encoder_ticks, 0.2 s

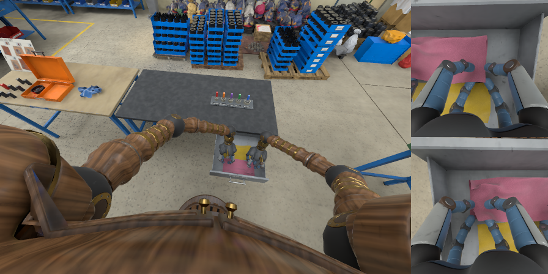R joints 56 52 -115 75 69 -76 -12, 508 -299 713, -34 6 -94, 68 71 -20, 38, tips 0 -28 179, 29 0 179, 0 29 179, -29 0 179. L joints 2 55 -109 55 89 -64 10, 517 -94 712, -34 -5 -94, -67 71 21, 39, tips 0 29 179, 29 0 179, 0 -30 179, -29 0 179. Torso joints 514. Base. Camera 104 7 1742, 50 8 -86, 15 -99 0
2682,2638,737,2904,2835,1188,1909,38,0,-28,179,29,0,179,0,29,179,-29,0,179,2069,2669,806,2670,3064,1325,2164,39,0,29,179,29,0,179,0,-30,179,-29,0,179,514,0,0,2048

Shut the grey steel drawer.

2666,2651,745,2898,2853,1186,1907,36,0,-28,179,27,0,179,0,28,179,-28,0,179,2066,2678,816,2662,3072,1313,2153,36,0,28,179,29,0,179,0,-28,179,-28,0,179,513,0,0,2048
